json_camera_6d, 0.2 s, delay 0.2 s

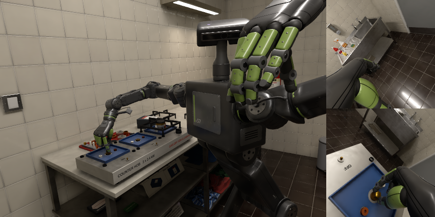R -266 194 1036, 6 98 21, -39 21 -90, 0, tips 4 38 125, 27 54 125, 6 45 72, -10 41 63, -21 40 57. L 148 -28 312, 6 97 21, 88 -15 44, 96, tips 15 12 123, 21 -106 124, 4 -106 125, -13 -107 122, -28 -104 102. Base. Camera 1350, -6 -98 -21
{"right": {"position": [-0.266, 0.194, 1.036], "rotation": [0.919, 0.028, -0.393, -0.389, 0.215, -0.896], "gripper": 0.000, "thumb": [0.004, 0.038, 0.125], "index": [0.027, 0.054, 0.125], "middle": [0.006, 0.045, 0.072], "ring": [-0.010, 0.041, 0.063], "little": [-0.021, 0.040, 0.057]}, "left": {"position": [0.148, -0.028, 0.312], "rotation": [-0.462, -0.161, 0.872, 0.885, -0.154, 0.440], "gripper": 0.096, "thumb": [0.015, 0.012, 0.123], "index": [0.021, -0.106, 0.124], "middle": [0.004, -0.106, 0.125], "ring": [-0.013, -0.107, 0.122], "little": [-0.028, -0.104, 0.102]}, "base": [0.000, 0.000, 0.000]}

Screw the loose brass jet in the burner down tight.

{"right": {"position": [-0.266, 0.194, 1.036], "rotation": [0.919, 0.028, -0.392, -0.389, 0.215, -0.896], "gripper": 0.000, "thumb": [0.013, 0.043, 0.123], "index": [0.022, 0.050, 0.124], "middle": [0.006, 0.045, 0.072], "ring": [-0.010, 0.041, 0.063], "little": [-0.021, 0.040, 0.058]}, "left": {"position": [0.148, -0.027, 0.311], "rotation": [-0.462, -0.159, 0.873, 0.885, -0.155, 0.440], "gripper": 0.096, "thumb": [0.015, 0.012, 0.123], "index": [0.021, -0.106, 0.124], "middle": [0.004, -0.106, 0.125], "ring": [-0.013, -0.107, 0.122], "little": [-0.028, -0.104, 0.102]}, "base": [0.000, 0.000, 0.000]}
